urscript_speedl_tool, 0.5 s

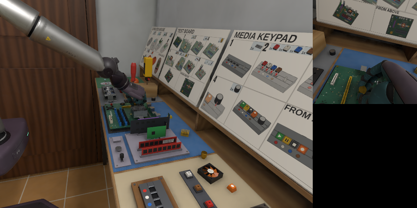R -77 323 777, -7 91 41, 98 0 18, 11, tips 15 33 124, 24 59 125, 6 59 125, -10 43 56, -22 41 51. Base. Camera 372, 2 38 92, 100 -6 0

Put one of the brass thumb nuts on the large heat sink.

speedl(in_tool([0.001, -0.001, -0.001, 0.00, 0.00, 0.00]), a=5)
rq_move(206)
set_thumb([-0.004, -0.041, 0.011])
set_index([0.003, 0.026, 0.007])
set_middle([0.000, 0.024, 0.008])
set_ring([0.000, 0.000, 0.000])
set_little([0.000, 0.000, 0.000])
set_base([0.000, 0.000, 0.000])
